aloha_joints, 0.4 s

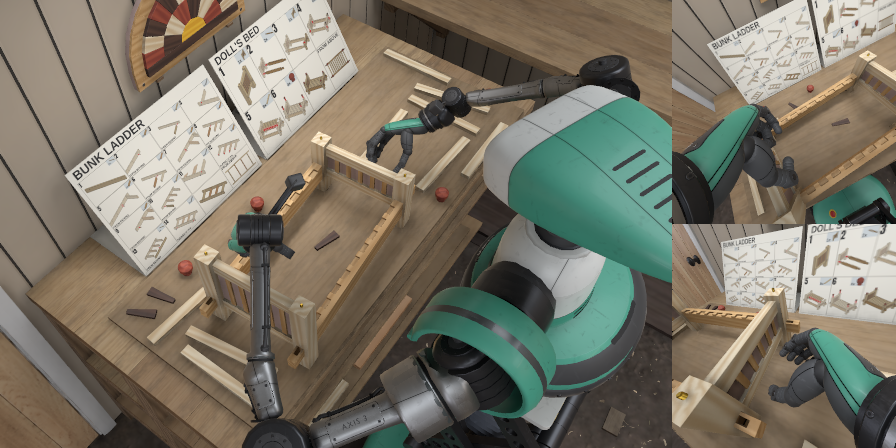R joints 42 75 -70 92 144 -28 -25, 463 -273 115, -8 70 -71, 99 11 0, 50, tips 15 14 124, 21 79 126, 4 80 125, -12 80 122, -27 82 110. L joints 58 57 -50 117 71 -78 55, 450 140 287, -23 -31 -92, -97 9 21, 25, tips 16 -18 107, 17 -73 108, 6 -43 74, -10 -40 66, -21 -39 60. Torso joints 369. Base. Camera -42 623 1320, 34 -47 -82, -81 -58 0
[1.006, 0.994, -0.865, 2.045, 1.237, -1.369, 0.957, 0.26, 0.016, -0.018, 0.107, 0.017, -0.073, 0.108, 0.006, -0.043, 0.074, -0.010, -0.040, 0.066, -0.021, -0.039, 0.060, 0.736, 1.302, -1.229, 1.600, 2.510, -0.481, -0.442, 0.52, 0.015, 0.014, 0.124, 0.021, 0.079, 0.126, 0.004, 0.080, 0.125, -0.012, 0.080, 0.122, -0.027, 0.082, 0.110, 0.369, 0.000, 0.000, 0.000]

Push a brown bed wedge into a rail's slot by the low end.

[1.112, 0.661, -1.074, 1.915, 0.953, -1.505, 0.997, 0.19, 0.017, -0.022, 0.106, 0.017, -0.066, 0.108, 0.006, -0.043, 0.074, -0.010, -0.040, 0.067, -0.021, -0.039, 0.060, 0.736, 1.303, -1.228, 1.602, 2.511, -0.480, -0.442, 0.52, 0.015, 0.014, 0.124, 0.021, 0.079, 0.126, 0.004, 0.080, 0.125, -0.012, 0.080, 0.122, -0.027, 0.082, 0.110, 0.369, 0.000, 0.000, 0.000]
